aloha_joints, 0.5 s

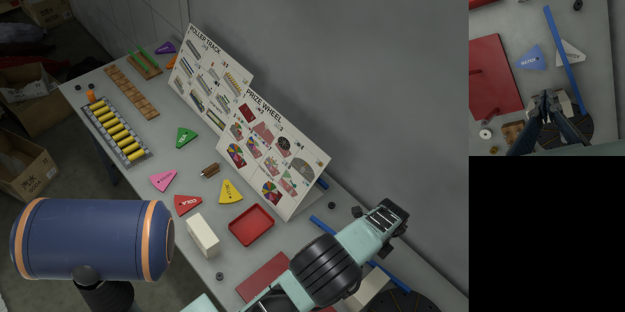R joints 18 27 18 103 -11 51 -86, 513 -34 143, 1 -1 -100, 100 2 1, 0. Torso joints 374. Base. Camera -43 -126 1223, 37 46 -80, 79 -62 1
[0.318, 0.473, 0.317, 1.802, -0.192, 0.883, -1.508, 0.00, 0.374, 0.000, 0.000, 0.000]

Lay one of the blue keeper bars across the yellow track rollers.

[0.289, 0.776, 0.306, 1.464, -0.268, 0.942, -1.630, 0.20, 0.374, 0.000, 0.000, 0.000]
